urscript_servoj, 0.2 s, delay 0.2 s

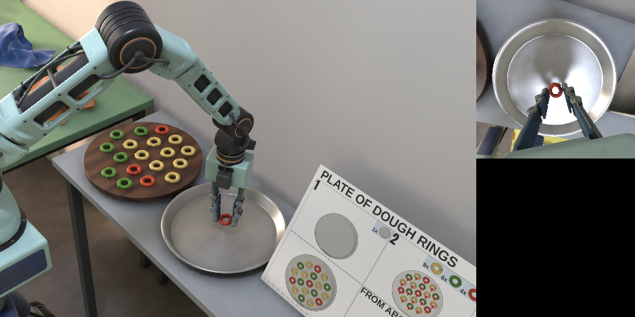R joints 25 48 12 97 -16 37 -33, 527 -147 56, 0 0 -100, 48 -88 0, 33. Torso joints 367. Base. Camera -238 -874 1110, 57 52 -64, 71 -70 6
servoj([0.4431, 0.8376, 0.2139, 1.6964, -0.2761, 0.6404, -0.5742])
rq_move(194)
set_torso([0.367])
set_base([0.000, 0.000, 0.0000])

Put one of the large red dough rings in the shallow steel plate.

servoj([0.4332, 0.8632, 0.2035, 1.6956, -0.2824, 0.6133, -0.5644])
rq_move(197)
set_base([0.000, 0.000, -0.0001])
